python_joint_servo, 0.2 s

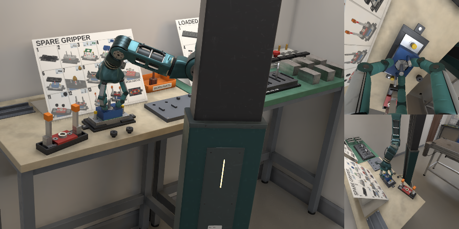R joints -77 3 103 -29 -78 -134, 212 342 77, 0 0 -100, -87 -50 0, 43, tips 0 -30 152, 26 15 152, -25 15 152. Torso joints 836. Base. Camera -1447 372 821, 90 -14 -42, -12 -99 8
arm.servo_j([-1.344, 0.053, 1.792, -0.505, -1.354, -2.337])
arm.gripper.move(0.043)
arm.move_thumb(0.000, -0.030, 0.152)
arm.move_index(0.026, 0.015, 0.152)
arm.move_middle(-0.025, 0.015, 0.152)
torso.move(0.836)
base.move(0.000, 0.000, 0.000)

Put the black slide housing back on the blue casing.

arm.servo_j([-1.344, 0.056, 1.816, -0.502, -1.378, -2.350])
arm.move_index(0.027, 0.015, 0.152)
arm.move_middle(-0.026, 0.015, 0.152)
